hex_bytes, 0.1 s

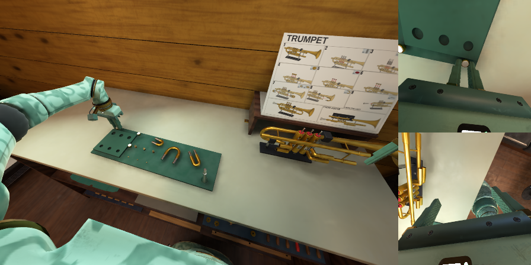R 423 284 110, 0 100 -1, 26 -1 -97, 110. L -411 496 488, 0 100 0, -96 0 29, 15. Base. Head 15 48. Camera 524, 0 74 67, 100 0 0

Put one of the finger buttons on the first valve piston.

8008008008008008000007F57C078880080181DEAA800800800800800
